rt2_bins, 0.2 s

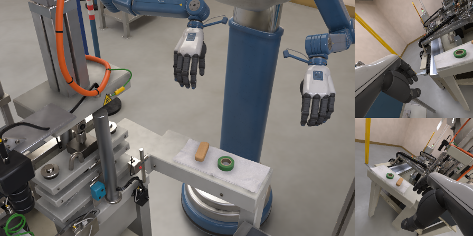R 510 68 192, 9 17 -98, 95 27 14, 108, tips 22 2 177, 30 131 178, 5 131 178, -18 132 173, -39 134 152. L 451 514 153, 19 9 -98, -87 -45 -21, 24, tips 21 -43 177, 30 -89 178, 6 -89 178, -18 -90 173, -39 -92 155. Camera 1650 828 1087, -62 -47 -63, -60 80 -1

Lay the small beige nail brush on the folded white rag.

0 127 128 127 128 128 128 53 128 128 128 128 128 128 128 128 128 128 128 128 128 128 128 128 128 128 128 128 128 210 128 128 128 128 128 128 128 128 128 128 128 128 128 128 128
